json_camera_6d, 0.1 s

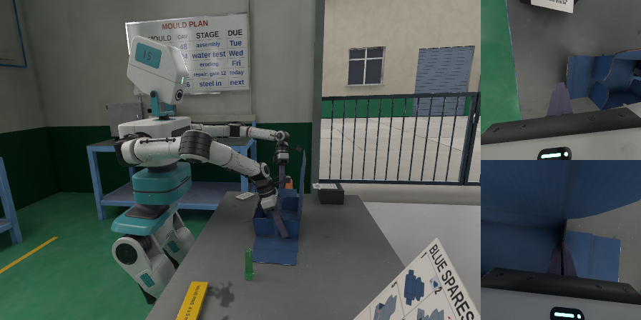R 167 279 1040, 38 91 14, -21 24 -95, 2. L 211 136 1404, -3 100 -9, 1 -9 -100, 0. Base. Camera 544, -4 -97 -23
{"right": {"position": [0.167, 0.279, 1.040], "rotation": [0.899, -0.333, -0.285, -0.213, 0.237, -0.948], "gripper": 0.002}, "left": {"position": [0.211, 0.136, 1.404], "rotation": [1.000, 0.029, 0.004, 0.007, -0.094, -0.996], "gripper": 0.000}, "base": [0.000, 0.000, 0.000]}

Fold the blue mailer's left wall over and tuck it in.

{"right": {"position": [0.165, 0.290, 1.043], "rotation": [0.912, -0.304, -0.276, -0.207, 0.240, -0.948], "gripper": 0.000}, "left": {"position": [0.207, 0.134, 1.373], "rotation": [0.999, 0.030, -0.031, -0.028, -0.088, -0.996], "gripper": 0.000}, "base": [0.000, 0.000, 0.000]}
